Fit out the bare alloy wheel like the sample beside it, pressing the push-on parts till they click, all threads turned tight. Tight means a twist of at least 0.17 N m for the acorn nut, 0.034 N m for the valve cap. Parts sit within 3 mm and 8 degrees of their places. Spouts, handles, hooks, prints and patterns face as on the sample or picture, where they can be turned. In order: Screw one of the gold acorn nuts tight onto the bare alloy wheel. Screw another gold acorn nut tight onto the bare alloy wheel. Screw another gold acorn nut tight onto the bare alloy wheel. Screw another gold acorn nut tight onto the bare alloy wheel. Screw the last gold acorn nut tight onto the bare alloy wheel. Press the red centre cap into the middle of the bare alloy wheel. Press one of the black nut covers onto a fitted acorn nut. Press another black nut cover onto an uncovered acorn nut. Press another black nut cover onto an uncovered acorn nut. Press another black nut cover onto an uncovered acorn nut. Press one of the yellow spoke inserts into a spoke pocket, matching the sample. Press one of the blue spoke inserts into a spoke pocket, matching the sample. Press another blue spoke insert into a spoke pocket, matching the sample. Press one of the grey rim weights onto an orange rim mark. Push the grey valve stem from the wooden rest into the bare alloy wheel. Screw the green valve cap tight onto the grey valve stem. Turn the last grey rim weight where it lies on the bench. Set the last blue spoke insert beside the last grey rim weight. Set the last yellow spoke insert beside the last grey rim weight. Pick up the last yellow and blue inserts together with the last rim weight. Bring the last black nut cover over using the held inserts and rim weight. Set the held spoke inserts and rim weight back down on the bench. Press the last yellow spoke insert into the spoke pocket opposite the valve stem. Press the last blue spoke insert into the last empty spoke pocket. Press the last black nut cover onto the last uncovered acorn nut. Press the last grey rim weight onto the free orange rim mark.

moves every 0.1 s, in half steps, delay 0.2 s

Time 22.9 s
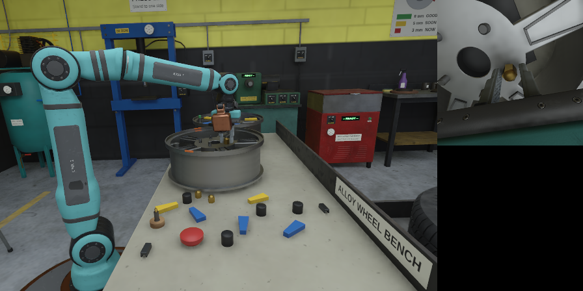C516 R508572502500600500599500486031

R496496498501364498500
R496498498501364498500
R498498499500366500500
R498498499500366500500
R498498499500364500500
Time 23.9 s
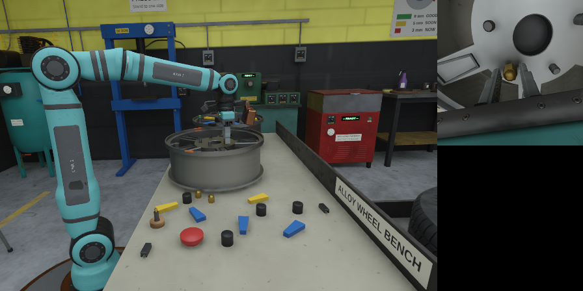C516 R508572502500600499474501597031

R496498498501364498500
R498498499501364498500
R498498499500364500500
R497498501500366500500
R497498501499366502500
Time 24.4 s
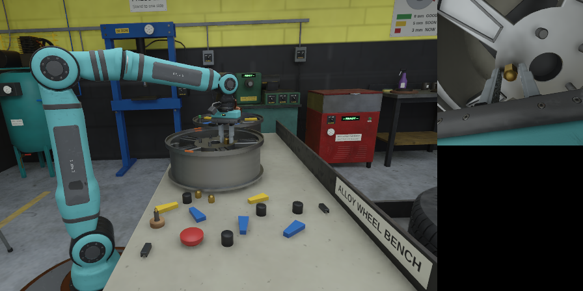C516 R507572502500600500409500540031

R498498499500364500500
R498496499500364500500
R498496499500370500500
R496496498500396500500
R498498499500430500500
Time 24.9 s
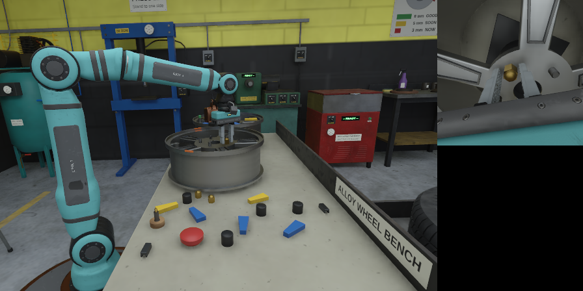C516 R507572502500600500416500446031

R498498499500464500500
hold
hold
R496498498500500500469
hold
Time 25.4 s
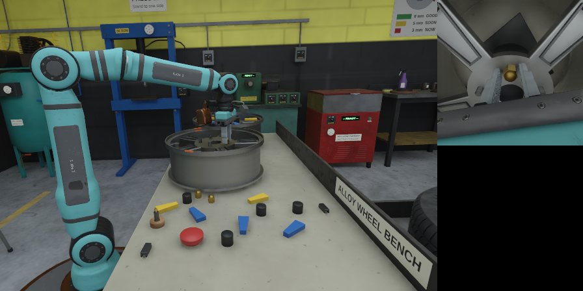C516 R508572502500600500462500408031

hold
hold
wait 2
R497498501500544500500
R497498501500590500500
R497498501500628500500
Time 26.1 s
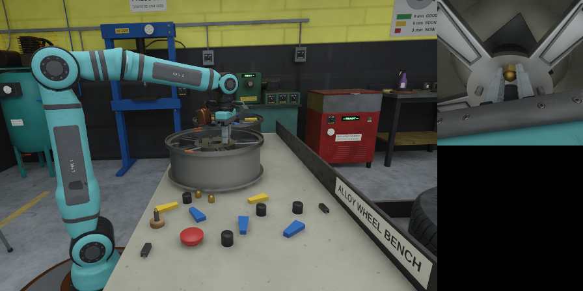C516 R508572502500600500462500408020

R497498501500638500500
R498498499500638500500
R498498499500634500500
R498498499500608500500
R497498501500580500500
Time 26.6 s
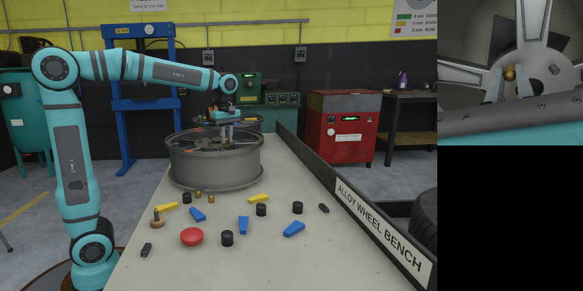C516 R507572502500600500407500463020

R497498501500558500500
R497498501500548500500
R497498501500546500500
R498498499500550500500
R500498500500576500500
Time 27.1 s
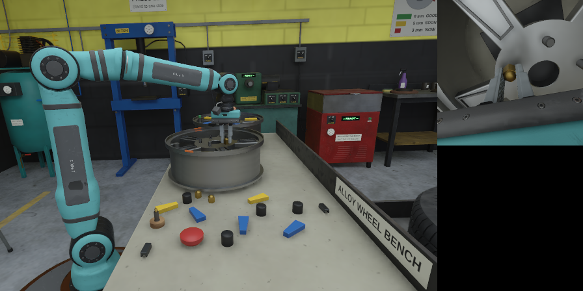C516 R507572502500600500403500523020

R500498500500604500500
R500498500500628500500
R500498500500636500500
R500498500500640500500
R500498500500640500500
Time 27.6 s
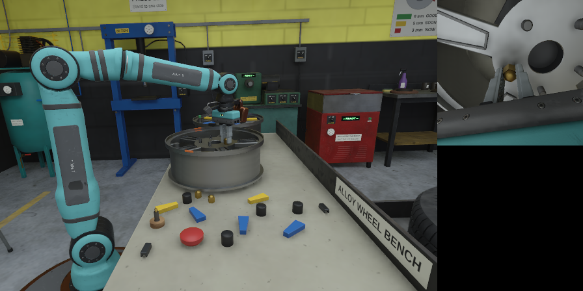C516 R507572502500600500426500567020

R500498500500640500500
R500498500500638500500
R500498500500638500500
R500498500500638500500
R499498497500640500500
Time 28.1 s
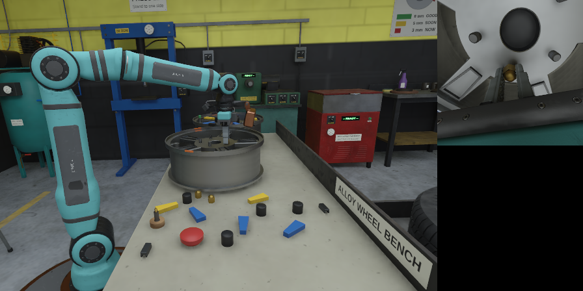C516 R507572502500600500527500596020

R499498497500640500500
R499498497500640500500
R499498497500638500500
R499498497500638500500
R499498497500636500500
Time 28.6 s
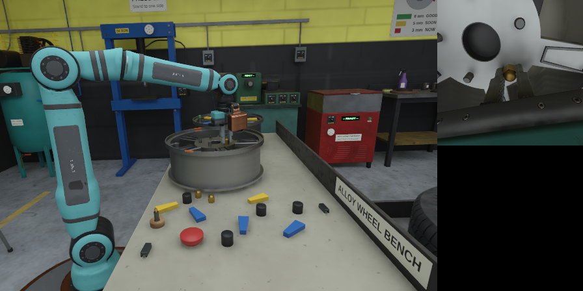C516 R507572503500600500596500529020

R499498497500616500500
R498498499500594500500
R498498499500574500500
R498498499500564500511
R496498498500544500500
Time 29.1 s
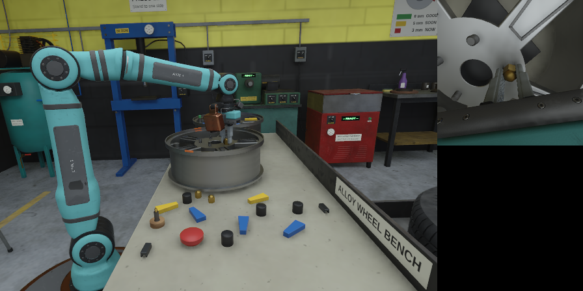C516 R507572503500600500582500442020

hold
hold
hold
R498498499500500500500
hold
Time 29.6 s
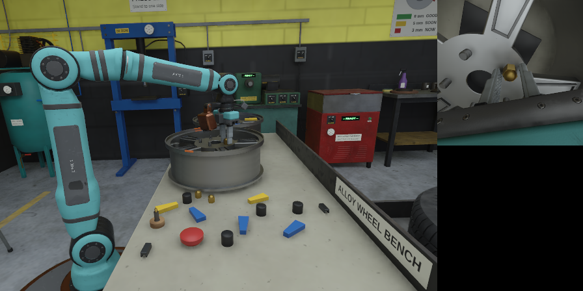C516 R507572502500600500561500421031

hold
R498496499500454500500
R498496499500410500500
R498496499500372500500
R498498499500362500500
R498498499500360500500
R498498499501360498500
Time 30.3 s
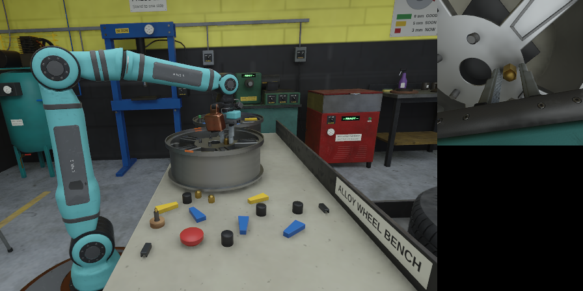C516 R507572502500600500591500459031

R497498501501360498500
R496498500501358498500
R496496500500358500500
R496496498500360500500
R498496499500360500500
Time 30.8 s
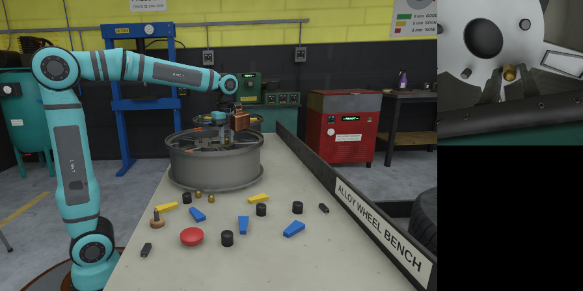C516 R507573503500600500582500557031

R498498499501360498500
R498498499501360498500
R498498499501360498500
R498498499500360500500
R498498499500360500500
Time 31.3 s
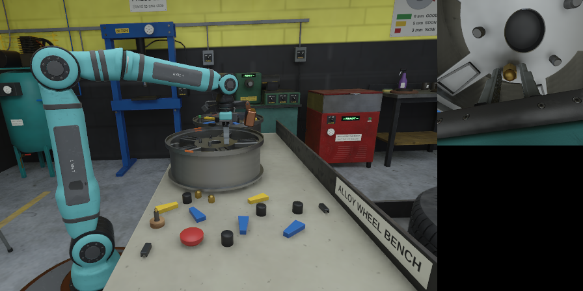C516 R507572502500600500495500600031

R496498498500360500500
R496496498500360500500
R496496498500358500500
R498496499500364500500
R498498499502392501500
